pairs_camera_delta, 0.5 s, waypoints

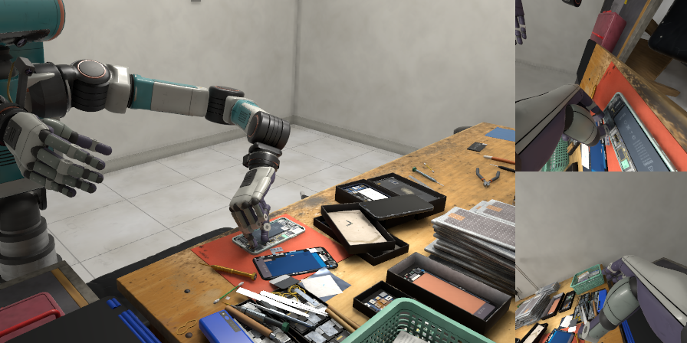R -228 -19 635, 88 34 33, 24 28 -93, 93, tips 15 -10 122, 21 103 119, 4 105 123, -13 105 119, -28 101 98. L 5 131 870, 34 94 6, 71 -30 64, 0, tips 15 -38 122, 15 -67 123, 6 -33 77, -8 -30 70, -18 -31 63. Camera 474, 1 -93 -38

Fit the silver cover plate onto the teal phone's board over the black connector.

R: position x=+0 y=+0 z=+0 | L: position x=+1 y=+4 z=+2 rotation rx=+0.0 ry=-0.4 rz=-0.1 thumb thumb_x=+1 thumb_y=-6 thumb_z=-2 index index_x=+0 index_y=+5 index_z=+0 middle middle_x=+0 middle_y=+0 middle_z=+0 ring ring_x=+0 ring_y=+0 ring_z=-1 little little_x=+1 little_y=-1 little_z=+0
